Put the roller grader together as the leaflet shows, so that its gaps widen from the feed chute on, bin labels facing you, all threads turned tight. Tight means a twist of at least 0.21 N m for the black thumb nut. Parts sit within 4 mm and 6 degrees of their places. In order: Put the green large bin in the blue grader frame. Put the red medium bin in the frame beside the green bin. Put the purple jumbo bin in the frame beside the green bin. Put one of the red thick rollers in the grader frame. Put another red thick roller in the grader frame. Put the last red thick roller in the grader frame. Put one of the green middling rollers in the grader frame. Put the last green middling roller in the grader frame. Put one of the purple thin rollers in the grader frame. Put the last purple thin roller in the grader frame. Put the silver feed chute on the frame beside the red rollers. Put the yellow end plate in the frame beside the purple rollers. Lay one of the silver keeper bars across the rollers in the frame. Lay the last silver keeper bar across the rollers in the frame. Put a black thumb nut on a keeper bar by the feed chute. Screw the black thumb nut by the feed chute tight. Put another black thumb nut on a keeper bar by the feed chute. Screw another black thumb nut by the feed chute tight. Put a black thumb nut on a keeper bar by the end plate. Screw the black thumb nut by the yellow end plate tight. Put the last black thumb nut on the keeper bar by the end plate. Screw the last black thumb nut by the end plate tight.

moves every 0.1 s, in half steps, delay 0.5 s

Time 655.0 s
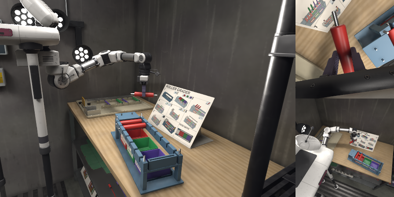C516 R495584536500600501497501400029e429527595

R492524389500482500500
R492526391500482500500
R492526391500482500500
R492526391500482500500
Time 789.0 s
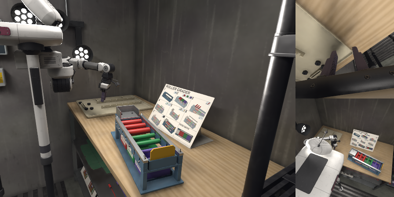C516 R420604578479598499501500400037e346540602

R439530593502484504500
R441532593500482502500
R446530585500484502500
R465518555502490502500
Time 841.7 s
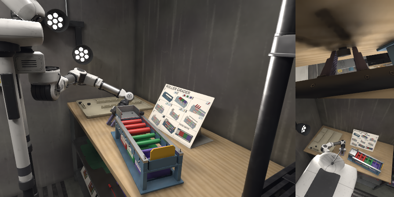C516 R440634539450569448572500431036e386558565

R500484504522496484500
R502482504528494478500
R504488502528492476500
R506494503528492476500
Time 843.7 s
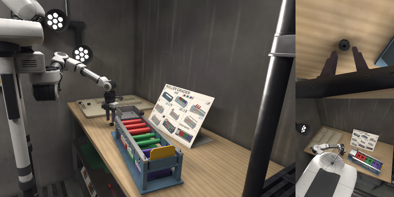C516 R442627541500600500583500444037e361533560

R500522500
hold
hold
R500500500500500500464
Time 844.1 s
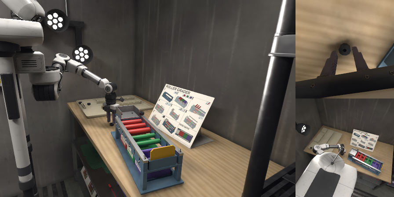C516 R443632543500600500581500441037e363536561

hold
hold
hold
hold
hold
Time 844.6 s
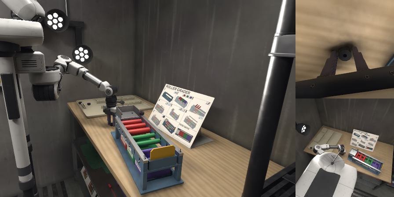C516 R443635543500600500581500441037e364538562

R498462496
R497424488e477474488
R493406471500504500500e471480487
R490410455500506502500e472498493
R487412441500508502500e478500496
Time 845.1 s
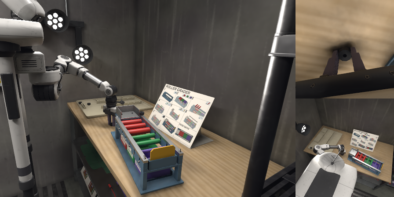C516 R443635542500600500581500441029e364538562

R486412432500508500500e487484491
R489412427500510500500e500488496
R495416423500510502500e516496503
R511424419498510502500e544484504
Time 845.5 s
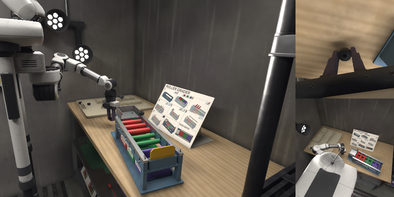C516 R442620538500600500580500440029e358534559

R528434412498510502500e575488511
R546452410498510500500e607498512
R562470411498510500500e626498507
R576486417498510500500e643512501
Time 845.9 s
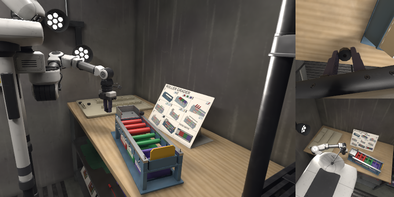C516 R440602524500600501576500435029e358532559

R577496423498508500500e635516492
R551502452e583510492
R518500482
R500500498500500498500
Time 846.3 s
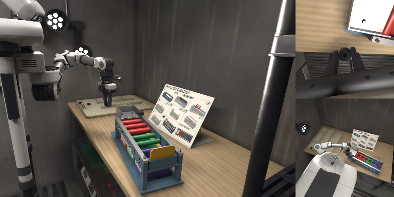C516 R447590507500600500571500430029e378529560

hold
R500502502
R500514502
R500526500
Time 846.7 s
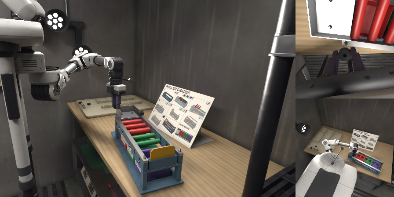C516 R460589494499600500568500427029e396531559

R500532500500502500500
R502532500
R502528500
R502522500
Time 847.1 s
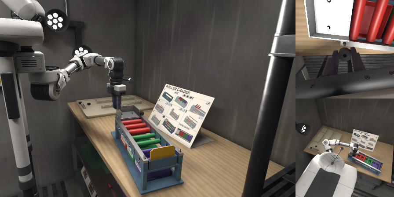C516 R459589494500600500568500427029e396531559

R500516500
R500512500
R502508500
hold
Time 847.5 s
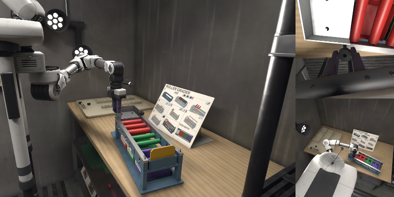C516 R460596494500600500568500426029e397534560

hold
R498500502
hold
R498502500
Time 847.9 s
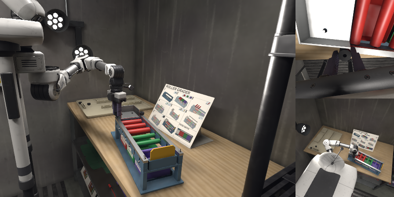C516 R460599494500600500567500426029e398535560

hold
R500504500
hold
hold
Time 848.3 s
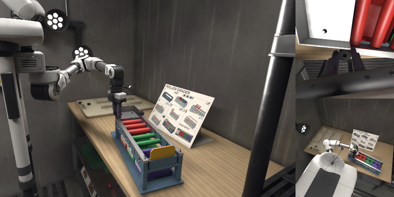C516 R460599494500600500567500426029e397535560

hold
R500506500
R500512502500502500500
R500510502500516500500
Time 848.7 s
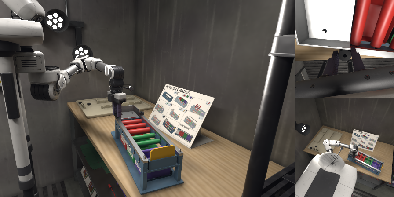C516 R460600494500600500567500426029e398535560

R500508502502532500500
R500508502502540500500
R500508502500538500500
R500500502500524500500
R498494502
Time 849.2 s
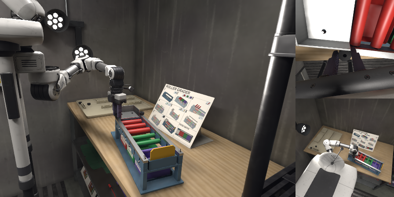C516 R460600494500600500566500425029e398536560

R498492502
hold
hold
R500496502
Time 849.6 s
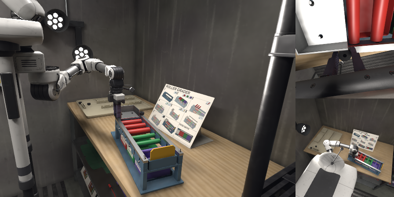C516 R460600494500600500545500411029e398538560

R500500502500500500510
R500500502500500500506
hold
hold
R498500502500498500500
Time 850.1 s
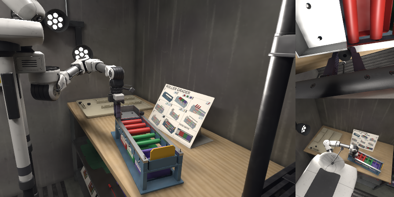C516 R460600494500600500544500410029e398538561

R498500500500488500500e502504498
R500500500500478500500
R500500498500472500500
R498500498500472500496
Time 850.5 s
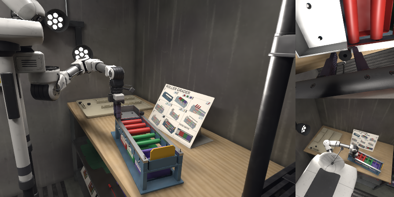C516 R460600494500600500544500410035e398538561

R489500487
R486500481500494500500
R506500497
R528500519
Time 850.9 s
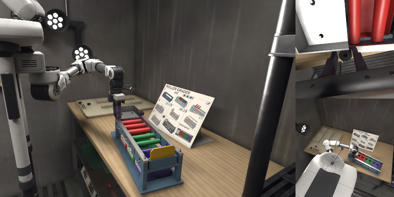C516 R460600494500600500555500417035e398538560

R526500526
R505500516
R476500496
R462500476
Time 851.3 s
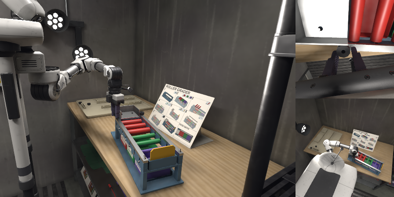C516 R458600493500600500562500421032e399536560

R472500475
R495500486
R522500506
R536500523
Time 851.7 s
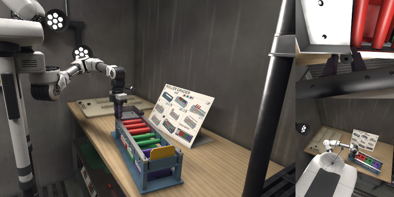C516 R460601495500600500562500421033e397537560

R526500526
R505500516
R478500496
R462500478
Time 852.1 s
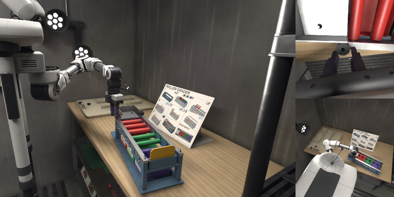C516 R458601492500600500562500421032e398536560

R472500475
R495498486
R522500506
R536500523e512514501
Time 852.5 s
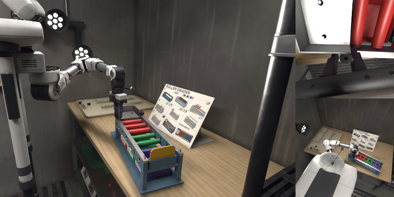C516 R460601495500600500562500421032e397536560

R526500526e500514504
R503500516
R476500496500500500500
R462500478
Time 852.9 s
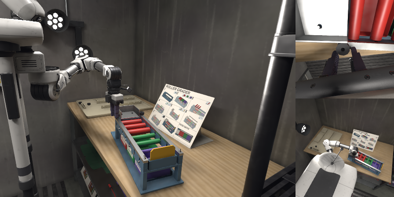C516 R458600492500600500562500421032e398535560

R472500475
R495500486
R522500506
R536500523
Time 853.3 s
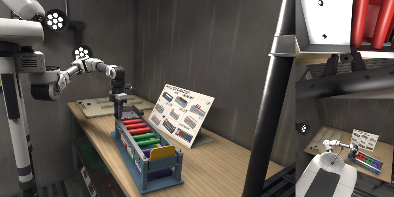C516 R460600495500600500562500421033e397537560

R526500526
R503500516
R476500496
R462500476
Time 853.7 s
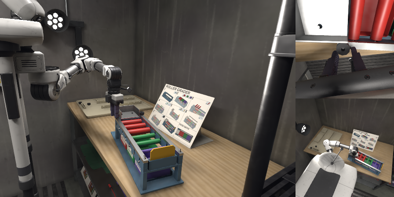C516 R458600492500600500562500421032e399536560

R470500475
R493500485
R522500506
R536500523
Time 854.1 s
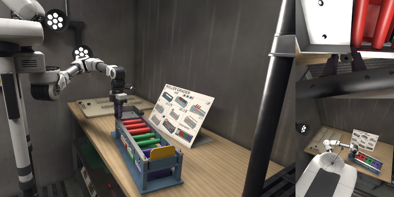C516 R460600495500600500562500421033e397536560

R526500526
R503500516
R476500496
R462500478
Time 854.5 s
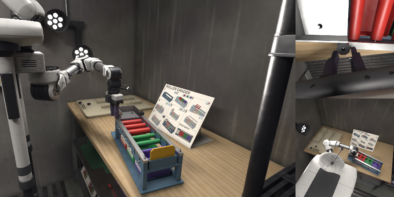C516 R458600492500600500562500421032e398536560

R470500475
R493500485
R522500506e516508497
R536500523
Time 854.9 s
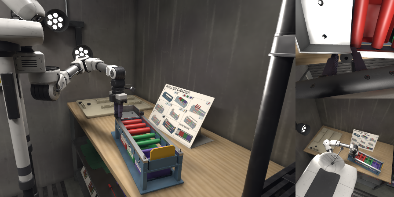C516 R460601495500600500562500421033e397536560

R526500526
R503500516
R476500494
R462500476
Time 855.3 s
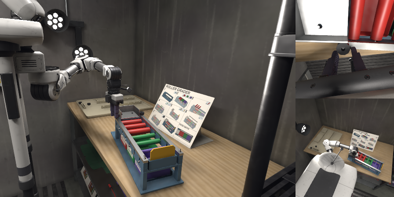C516 R458601492500600500562500421032e398536560

R470500475
R493500485
R522500506
R536500523
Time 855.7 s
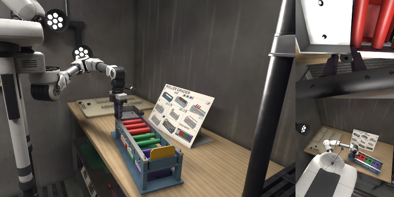C516 R460601495500600500562500421033e397537560

R526500526
R503500516
R476500496
R462500478
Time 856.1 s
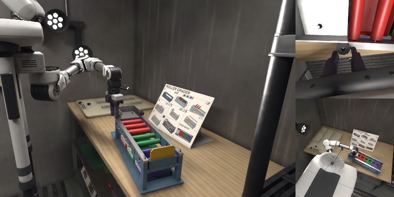C516 R458601492500600500562500421032e398536560

R472500475
R493498485
R522498506
R536500523
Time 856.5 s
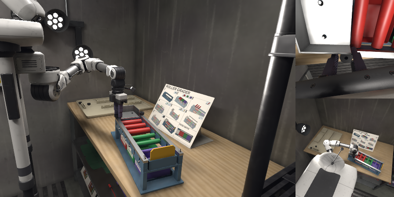C516 R460601495500600500562500421033e397536560

R524500526
R503500516
R476500494
R462500478e492500501
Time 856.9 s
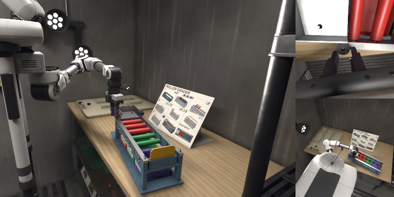C516 R458600493500600500562500421032e398535560

R472500475
R495500486
R522500506
R536500523
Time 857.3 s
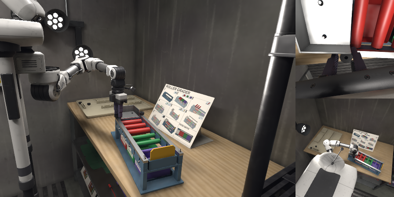C516 R460600495500600500562500421032e397536560

R526500526
R503500516
R476500494
R462500478
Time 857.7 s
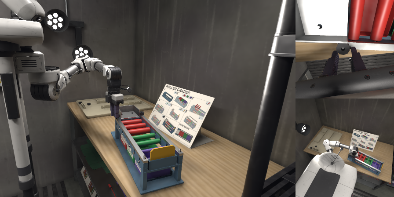C516 R458600492500600500562500421032e399536560

R467500483
R482500494
hold
hold
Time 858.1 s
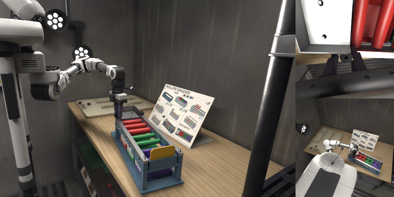C516 R460601495500600500562500421033e397536560

R500500496
R509500495
R525500508
R536500523
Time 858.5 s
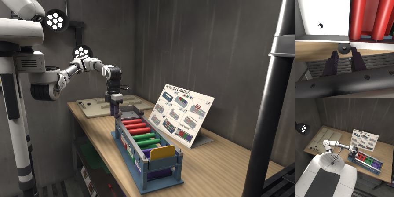C516 R456601492500600500561499421032e396536560

R524500526
R503500516
R476500494
R462500478
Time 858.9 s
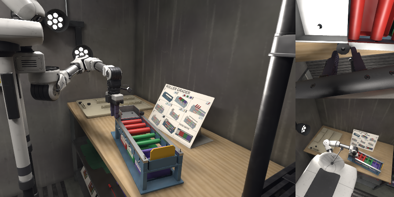C516 R458601493500600500561500421032e398535560

R472500475
R491500483
R518498504e514508499
R536500523
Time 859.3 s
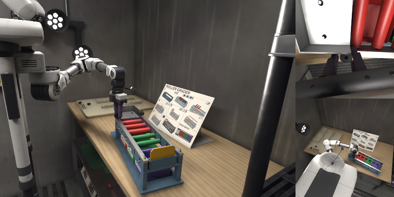C516 R460601495500600500562500421032e397536560

R528500529
R506500519
R478500496
R464500479
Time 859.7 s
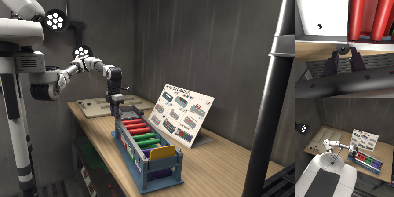C516 R458600492499600500562501421032e399535560

R468500473
R491500483
R520500506
R536500525
